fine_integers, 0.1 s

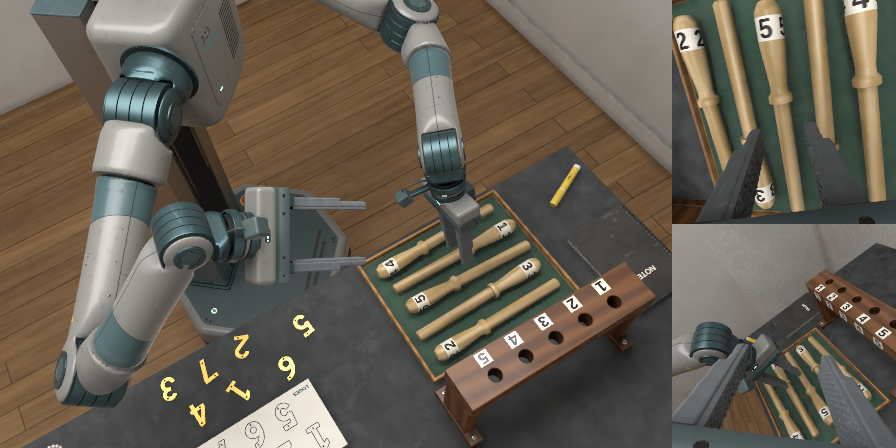R 466 -417 443, 75 41 -51, 11 -85 -52, 70. L 622 -243 109, 19 -19 -96, -61 75 -27, 41. Camera 609 -878 1281, -18 48 -86, 98 18 -10
46619,-41739,44331,-23387,1787,-11108,6982,62243,-24313,10929,-10095,28228,-3725,4103

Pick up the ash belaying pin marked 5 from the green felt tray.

46645,-41665,44394,-23385,1785,-11108,6982,63347,-25256,5794,-10074,28178,-3807,3403
